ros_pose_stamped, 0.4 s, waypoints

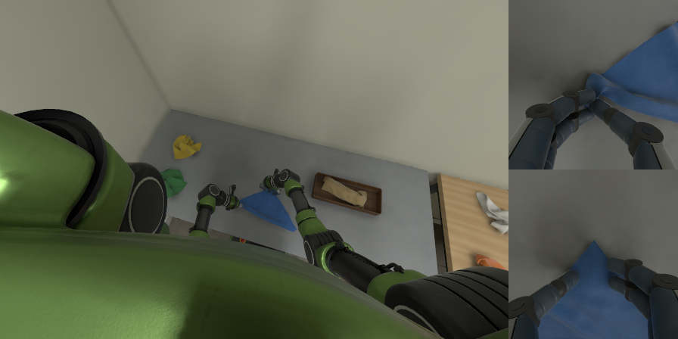R 423 33 822, 0 0 -100, 4 -100 0, 31, tips 0 -24 145, 12 23 147, -12 24 147. L 290 189 829, 17 -7 -98, 1 -100 7, 0, tips 0 6 146, 12 -6 147, -12 -5 147. Base. Head 18 66. Camera 89 19 1823, 39 13 -91, 30 -95 0
right_pose: {position: {x: 0.4232, y: 0.0327, z: 0.8221}, orientation: {x: 1.000, y: 0.018, z: -0.002, w: 0.001}}
right_gripper: {position: 0.0305}
right_thumb: {thumb_x: 0.0000, thumb_y: -0.0243, thumb_z: 0.1454}
right_index: {index_x: 0.0115, index_y: 0.0231, index_z: 0.1466}
right_middle: {middle_x: -0.0115, middle_y: 0.0235, middle_z: 0.1466}
left_pose: {position: {x: 0.2896, y: 0.1890, z: 0.8293}, orientation: {x: 0.996, y: 0.006, z: 0.086, w: 0.036}}
left_gripper: {position: 0.0000}
left_thumb: {thumb_x: 0.0000, thumb_y: 0.0061, thumb_z: 0.1460}
left_index: {index_x: 0.0115, index_y: -0.0062, index_z: 0.1472}
left_middle: {middle_x: -0.0115, middle_y: -0.0051, middle_z: 0.1471}
base: {forward: 0.0000, left: 0.0000, turn_left: 0.000}
head: {pan: 0.310, tilt: 1.145}

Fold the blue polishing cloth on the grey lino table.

right_pose: {position: {x: 0.4232, y: 0.0327, z: 0.8175}, orientation: {x: 1.000, y: 0.018, z: -0.001, w: 0.001}}
right_gripper: {position: 0.0304}
right_thumb: {thumb_x: 0.0000, thumb_y: -0.0244, thumb_z: 0.1453}
right_index: {index_x: 0.0115, index_y: 0.0226, index_z: 0.1466}
right_middle: {middle_x: -0.0115, middle_y: 0.0237, middle_z: 0.1465}
left_pose: {position: {x: 0.2895, y: 0.1890, z: 0.8294}, orientation: {x: 0.996, y: 0.006, z: 0.086, w: 0.036}}
left_thumb: {thumb_x: 0.0000, thumb_y: -0.0037, thumb_z: 0.1416}
left_index: {index_x: 0.0115, index_y: 0.0008, index_z: 0.1443}
left_middle: {middle_x: -0.0115, middle_y: 0.0028, middle_z: 0.1442}
base: {forward: 0.0003, left: 0.0002, turn_left: 0.000}
